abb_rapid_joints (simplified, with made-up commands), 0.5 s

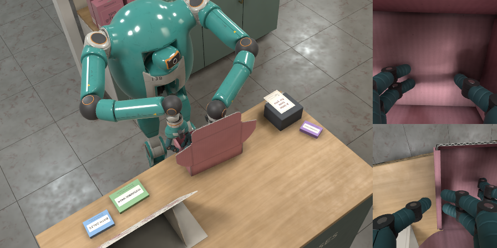R joints 87 45 -64 90 84 -94 -28, 509 -114 101, 8 0 -100, 0 100 0, 14, tips 0 -14 143, 12 16 144, -12 18 146. L joints 93 31 -83 72 92 -79 -33, 526 40 19, 1 -1 -100, 3 100 -1, 58, tips 0 36 145, 12 -42 146, -12 -36 146. Torso joints 482. Base. Camera 1451 -442 1459, -59 23 -77, 45 89 -8
T_ROB_R: MoveAbsJ [86.8,45.3,-63.5,90.0,84.1,-93.9,-28.2], v10, fine, tool0;
T_ROB_R: g_MoveTo 13.9;
T_ROB_R: Set_thumb [0.0,-13.8,143.0];
T_ROB_R: Set_index [11.5,16.2,144.3];
T_ROB_R: Set_middle [-11.5,18.3,145.7];
T_ROB_L: MoveAbsJ [93.2,31.5,-82.9,72.1,92.4,-79.0,-32.6], v10, fine, tool0;
T_ROB_L: g_MoveTo 58.4;
T_ROB_L: Set_thumb [0.0,36.3,144.8];
T_ROB_L: Set_index [11.5,-42.0,146.0];
T_ROB_L: Set_middle [-11.5,-36.4,146.1];
Set_torso [482.2];
Set_base [0.0,0.0,0.0];

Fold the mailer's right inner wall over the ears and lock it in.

T_ROB_R: MoveAbsJ [85.7,45.9,-63.7,89.4,83.7,-93.4,-29.6], v40, fine, tool0;
T_ROB_R: g_MoveTo 25.6;
T_ROB_R: Set_thumb [0.0,-21.9,145.3];
T_ROB_R: Set_index [11.5,20.2,146.3];
T_ROB_R: Set_middle [-11.5,20.3,146.8];
T_ROB_L: MoveAbsJ [92.7,31.4,-83.3,71.9,92.1,-78.7,-32.7], v20, fine, tool0;
T_ROB_L: g_MoveTo 64.3;
T_ROB_L: Set_thumb [0.0,40.8,145.7];
T_ROB_L: Set_index [11.5,-39.9,147.1];
T_ROB_L: Set_middle [-11.5,-39.6,146.9];
Set_torso [481.3];
Set_base [-0.1,-0.1,0.0];
